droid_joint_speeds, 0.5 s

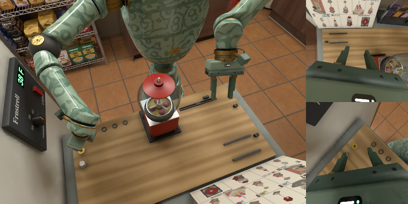R joints 77 63 -87 81 111 -120 5, 431 -511 129, -23 -34 -91, -83 56 0, 62. L joints 125 10 -127 105 88 -53 -79, 515 5 264, 55 -17 -82, -29 -96 1, 46. Torso joints 432. Base. Camera 787 -321 792, -53 16 -84, 34 94 -4

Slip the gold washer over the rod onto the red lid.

[-0.21, -0.21, 0.04, -0.78, 0.05, 0.33, 0.12, 0.57, -0.01, 0.01, -0.01, -0.02, 0.00, 0.00, 0.00, 0.58, 0.000, 0.000, 0.000, 0.000]
